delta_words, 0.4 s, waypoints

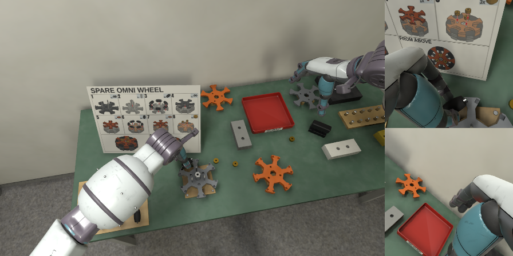R 346 583 463, 0 100 0, -36 0 93, 119, tips 21 -14 152, 30 130 154, 6 130 155. L -57 833 341, 39 89 -22, 53 -41 -74, 8, tips 22 -37 153, 24 -75 154, 9 -56 78. Base. Camera 1687, -3 86 51, 100 3 0

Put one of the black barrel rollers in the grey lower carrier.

R right 0 L left 1 down 8 near 2 close 8t502489498i501510497m500500500 B501501500
